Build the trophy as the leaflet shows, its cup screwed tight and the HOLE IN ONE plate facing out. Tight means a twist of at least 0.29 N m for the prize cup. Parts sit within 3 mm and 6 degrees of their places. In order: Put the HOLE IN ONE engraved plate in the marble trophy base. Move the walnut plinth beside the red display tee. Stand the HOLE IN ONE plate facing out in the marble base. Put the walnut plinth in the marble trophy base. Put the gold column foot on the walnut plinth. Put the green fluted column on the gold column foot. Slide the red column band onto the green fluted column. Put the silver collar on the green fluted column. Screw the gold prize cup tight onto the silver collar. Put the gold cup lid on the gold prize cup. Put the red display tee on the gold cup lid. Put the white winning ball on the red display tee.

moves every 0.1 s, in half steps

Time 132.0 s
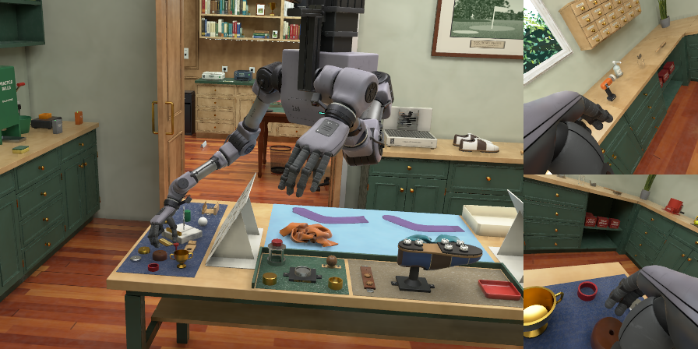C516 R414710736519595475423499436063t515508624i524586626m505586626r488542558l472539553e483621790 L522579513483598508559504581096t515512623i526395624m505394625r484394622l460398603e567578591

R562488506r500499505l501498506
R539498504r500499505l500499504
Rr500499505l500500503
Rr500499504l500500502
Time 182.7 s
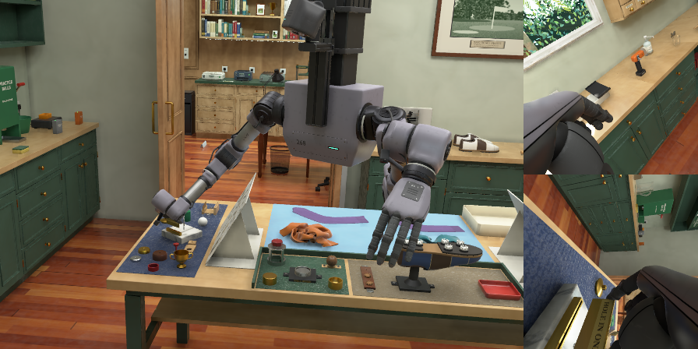C516 R413704781548568556429492570049t515506625i525596627m505545563r488543556l472540551e470633774 L561604491482598505544504590096t515512623i526395624m505394625r484394622l460398603e592603576

hold
hold
R500500500497500499500
R501502502490500498500
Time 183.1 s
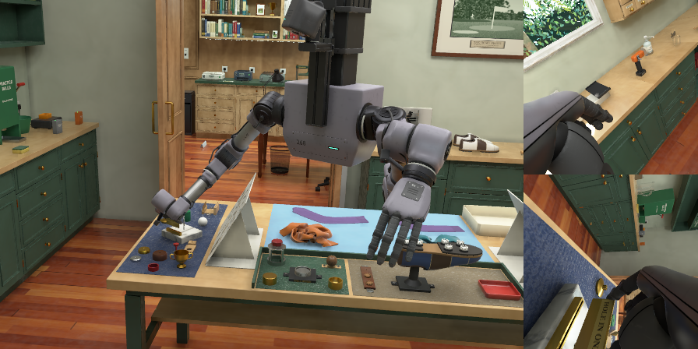C516 R413704781548568555429493570049t515506625i525596627m505545563r488543556l472540551e470633774 L561604491482598505544504590096t515512623i526395624m505394625r484394622l460398603e592603576

R503506501481502498500
R505508502479502497500
R506508499483502497500
R504508498
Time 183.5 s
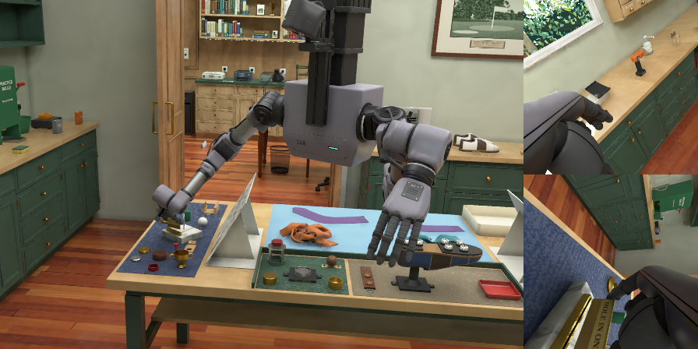C516 R414706781550574546430503571049t515506625i525596627m505545563r488543556l472540551e468625779 L561604491481598505544504590096t515512623i526395624m505394625r484394622l460398603e592603576

R502506499
R500506500
R498504501
R500502500499500498500
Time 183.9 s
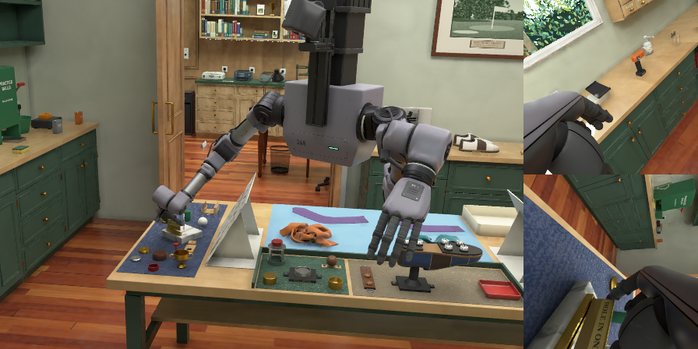C516 R414707781550574545430504571049t515506625i525596627m505545563r488543556l472540551e468626778 L561604491482598505544504590096t515512623i526395624m505394625r484394622l460398603e592603576

R500502500
R498502501502500499500
hold
R500502500504500498500
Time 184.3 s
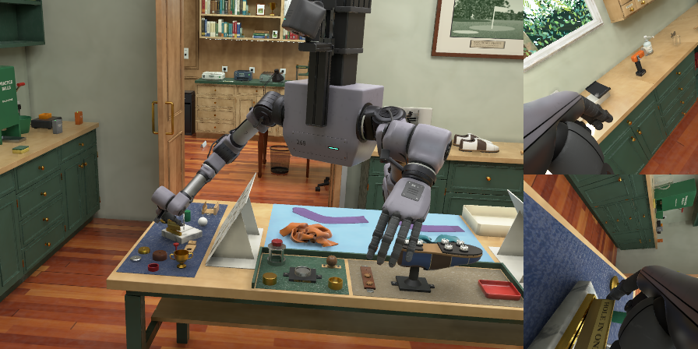C516 R414707781551573546430504571049t515506625i525596627m505545563r488543556l472540551e468627778 L561604491482598505544504590096t515512623i526395624m505394625r484394622l460398603e592603576

R498502501503500496500
R496504500505500497500
R496506500507500501500
R499508498508500503500
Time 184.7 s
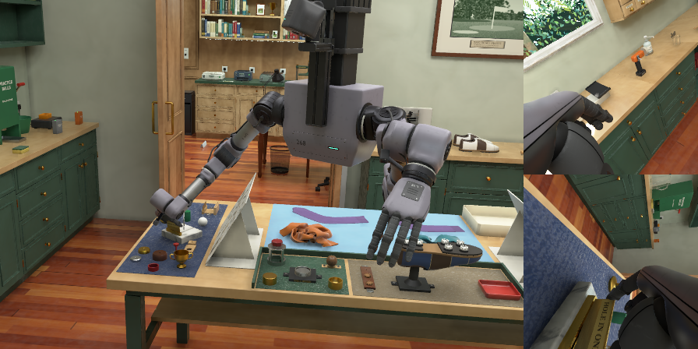C516 R413708781551571548430502572049t515506625i525596627m505545563r488543556l472540551e469631774 L561604491482598505544504590096t515512623i526395624m505394625r484394622l460398603e592603576

R503510496511500506500
R504510494511500508500
R505510496510500511500
R504508498508500507500
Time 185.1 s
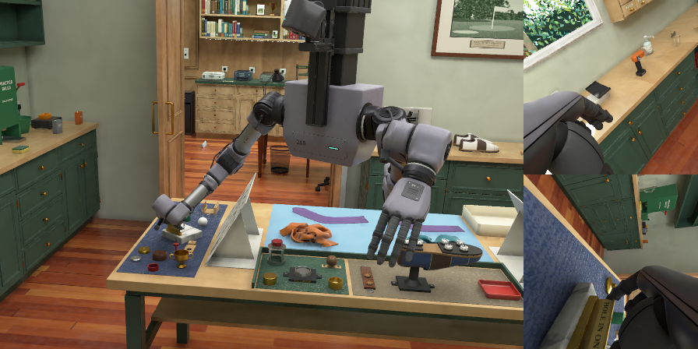C516 R414710780547570553430492572049t515506625i525595627m505545563r488543556l472540551e472637770 L561604491482598505544504590096t515512623i526395624m505394625r484394622l460398603e592603576

R504506498504500503500
hold
hold
hold
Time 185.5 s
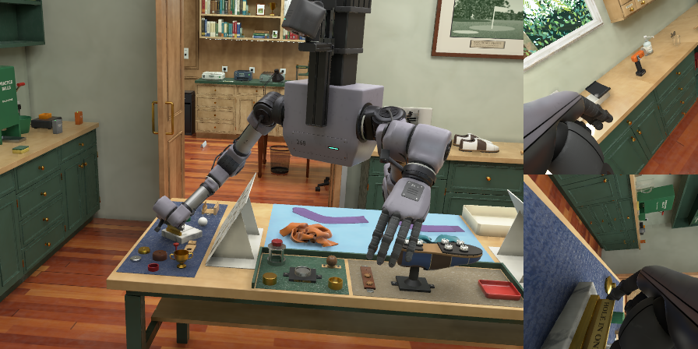C516 R414711780547570554430491571049t515506625i525595627m505545563r488543556l472540551e473638769 L561604491482598505544504590096t515512623i526395624m505394625r484394622l460398603e592603576

Rt501514500i499489502l500501500
Rt501506500i500495501
Rt500499500i500499500l500499500
Ri500499500l500499500
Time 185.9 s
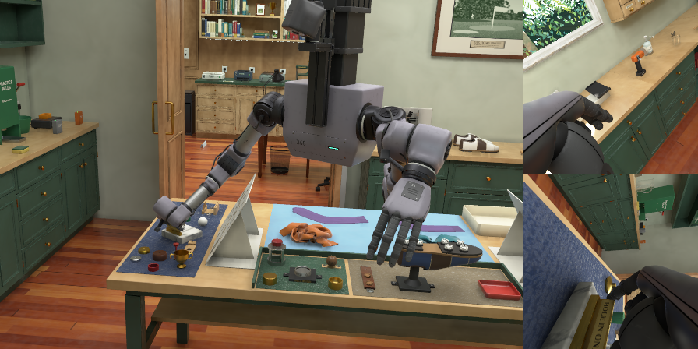C516 R414711780547570554430491571051t515505625i525597627m505545563r488543556l472540551e473638769 L561604491482598505544504590096t515512623i526395624m505394625r484394622l460398603e592603576

Rt500499500i500500501
Rt500499500i500501500
Rt500498500i500501500
Rt500497500i500501500
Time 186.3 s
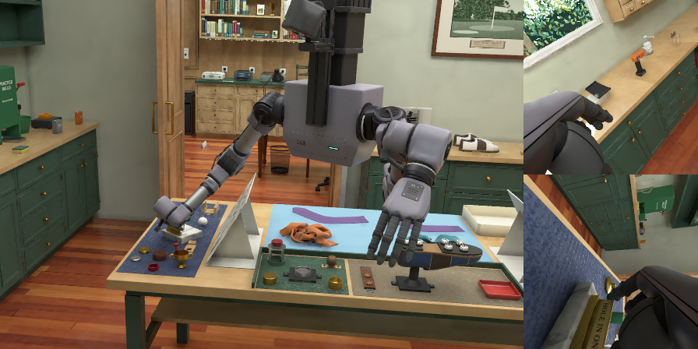C516 R414711780547570554430492571054t515503625i525598627m505545563r488543556l472539551e473638769 L561604491481598505544504590096t515512623i526395624m505394625r484394622l460398603e592603576

Rt500498500
hold
R500494500
R500474500i500502499
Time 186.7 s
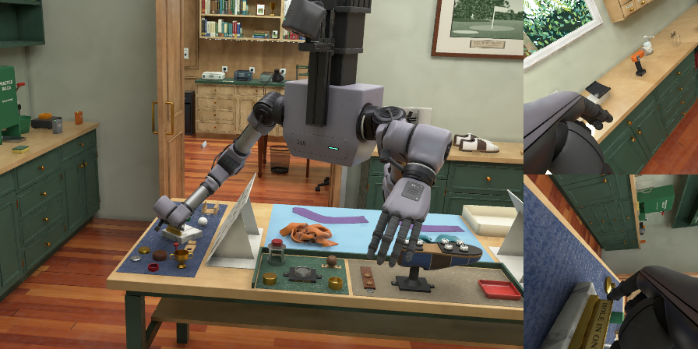C516 R414710780547570554430492571056t514501625i525599627m505545563r488543556l472539551e473638770 L561604491482598505544504590096t515512623i526395624m505394625r484394622l460398603e592603576

R498450501
R496426502m500500501r500500501l500500501
R500412500t500495500i500504499m500499505r500498505l500499504
R510418493t500493500m500498507r500497506
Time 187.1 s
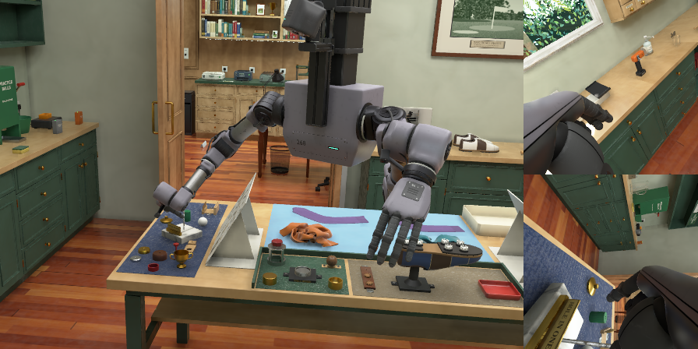C516 R414694780546570554430491571058t514498625i525598627m505544566r488542559l473539553e466623780 L561604491481598505544504590096t515512623i526395624m505394625r484394622l460398603e592603576

R522438485m500499507r500498507l500499505
R529452482t501497499m500500506r500499505l500499505
R536466478i500499500m500501504
R544480472r500500502
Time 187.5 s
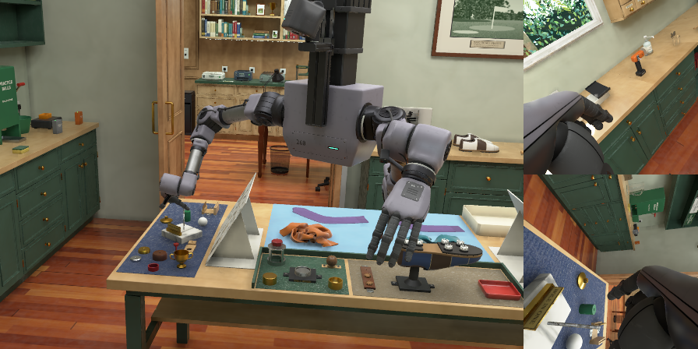C516 R421685776546570555430491571062t515494624i525600626m505543573r489540565l473538559e452598782 L560604491481598505544504590096t515512623i526395624m505394625r484394622l460398603e592603576

R541494474t500499500m500500502
Rm500500501
R504500498
hold
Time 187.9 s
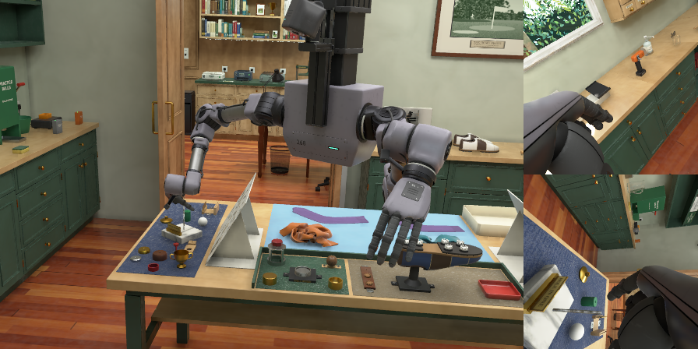C516 R425685774547570554430491571063t515493624i525599626m505544574r489540566l473538559e451596782 L561604491481598505544504590096t515512623i526395624m505394625r484394622l460398603e592603576

hold
hold
Lr501511501l501502501
Lr504542494l505524507
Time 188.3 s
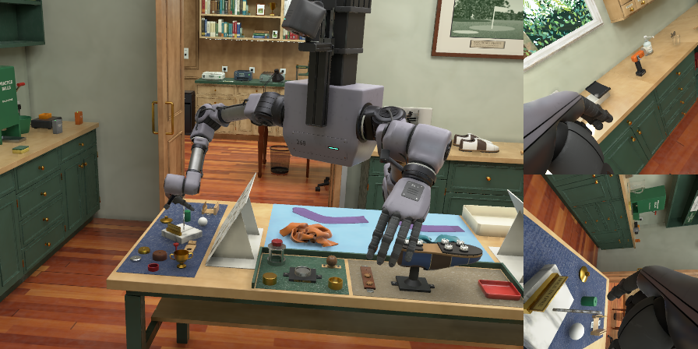C516 R425685774547570554430492571063t515493624i525599626m505544574r489540566l473538559e450596782 L561604491482598505544504590096t515512623i526395624m505394625r485400622l461400604e592603576

Lr505563467l511553495
Lr504552447l512561467
Lr501523457l507539454
Lr500504478l502511465
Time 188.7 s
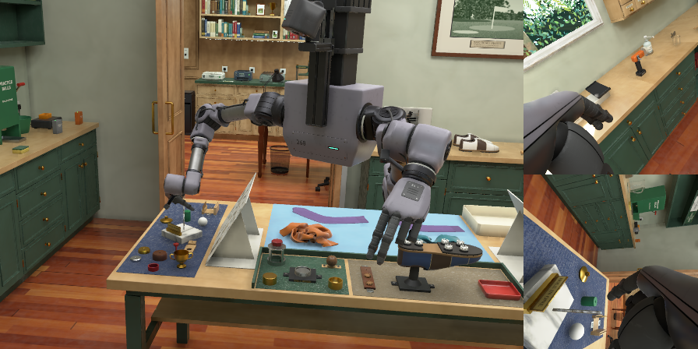C516 R425685774547570554430492571063t515493624i525599626m505544574r489540566l473538559e450596782 L561604491482598505544504590096t515512623i526395624m505394625r489460573l473464570e592603576

Lr500501493l499498484
Lr500500495l500499494
R491500486496500502500 Lt500496501i500503501m500504500l500500496
R479498466489500505500 Lt500495501i500505501m500505500r500499498
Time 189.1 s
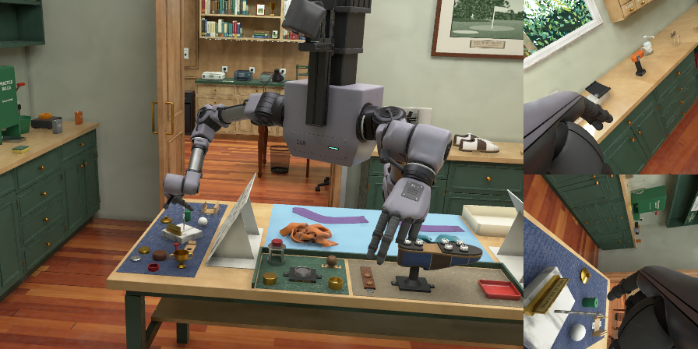C516 R424685772546571552431492572063t515493624i525599626m505544574r489540566l473538559e451597782 L561604491482598505544504590096t515510624i526396625m505396625r489460567l473462560e592603576

R468496442483502510500 Lt500496501m500505500
R457490427478502515500 Lt500496500i500505500m500505500
R454488422476504514500 Lt500495500i500504500m500505500
R450482417474502515500 Lt500494501i500502500m500502500r500500499
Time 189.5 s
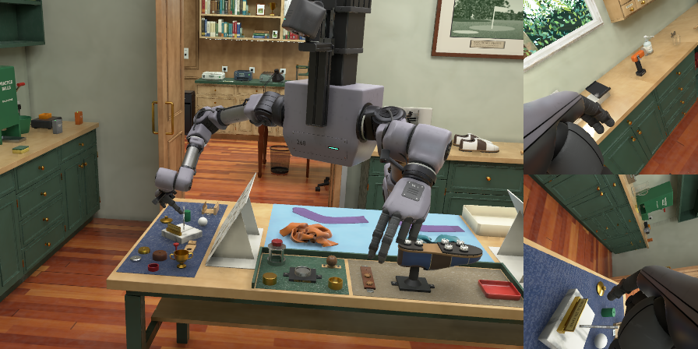C516 R414683756540583539433497574063t515493624i525599626m505544574r489540566l473538559e449598779 L561604491482598505544504590086t515504624i525403626m505402625r489460566l473462559e592603576

R453478418476502514500 Lt500483502i499507501m500508500r500500497l500500498
R454474420476502514500 Lt500496501i500502500m500502500r500500499l500501500
R454472420474502515500 Lt500503499i500500499r500500501
R453466425476502514500 Li500497499m500497500l500500501
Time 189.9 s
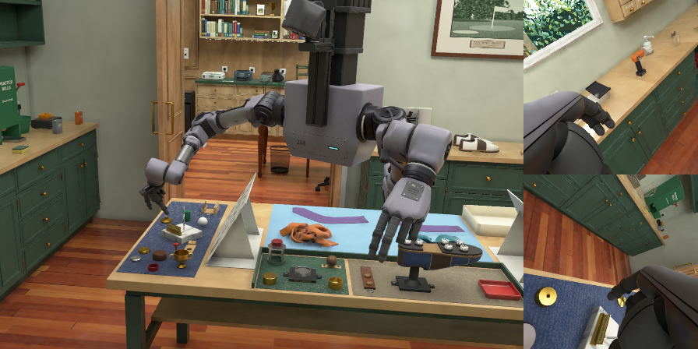C516 R404678739531592523433504574063t515493624i525599626m505544574r489540566l473538559e447603776 L561604491482598505544504590079t515499625i525405625m505405625r489460566l473463559e592603576

R456462426476502514500
R458460425476502514500
R459454427476502514500
R461452428475502512500
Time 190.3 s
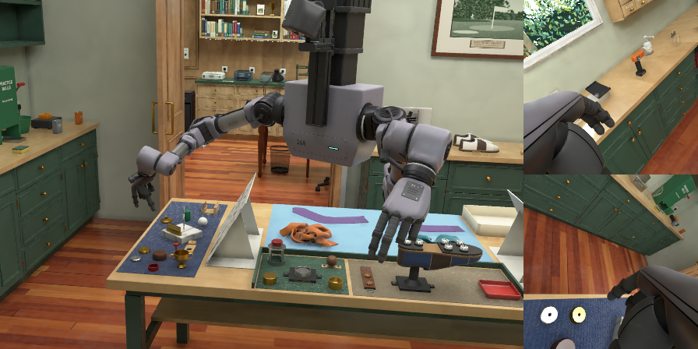C516 R395669722523597506434511574063t515493624i525599626m505544574r489540566l473538559e446607771 L561604491482598505544504590084t515503624i525404625m505404625r489460566l473462559e592603576

R461446430475500512500
R461444432476500514500
R463440436476500514500
R466438437476500514500
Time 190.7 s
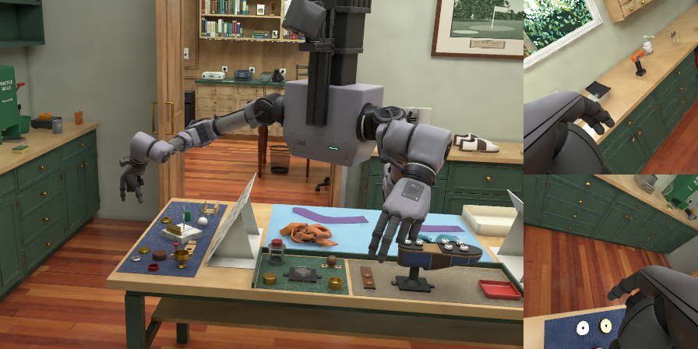C516 R387656708514598488433518572063t515493624i525599626m505544574r489540566l473538559e443609766 L561604491482598505544504590084t515503624i525404625m505404625r489460566l473462559e592603576

R467432438476500514500
R471432443475502512500
R471426443475500512500
R473424447477500513500
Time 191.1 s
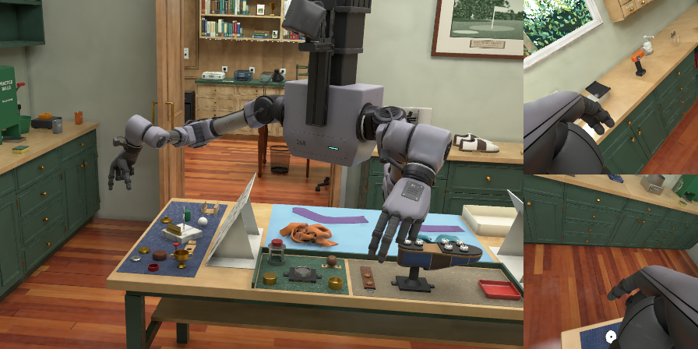C516 R380641695505596471431524568063t515493624i525599626m505544574r489540566l473538559e440609761 L561604491482598505544504590084t515503624i525404625m505404625r489460566l473462559e592603576

R476424449477500513500
R478424453477500513500
R479428461478498510500
R485438467480498509500
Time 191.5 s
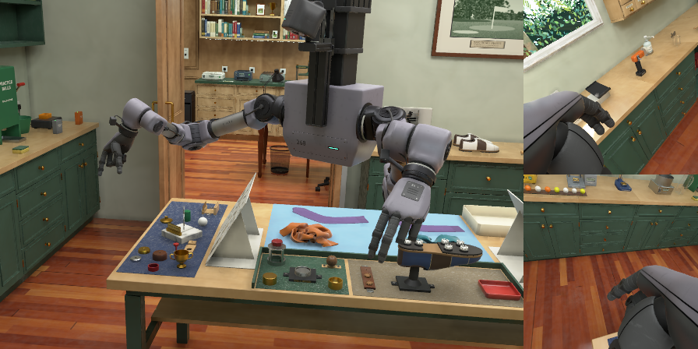C516 R376625685498590456428529563063t515493624i525599626m505544574r489540566l473538559e437610754 L561604491482598505544504590084t515503624i525404625m505404625r489460566l473462559e592603576

R491460480487500506500
R496482491
hold
hold
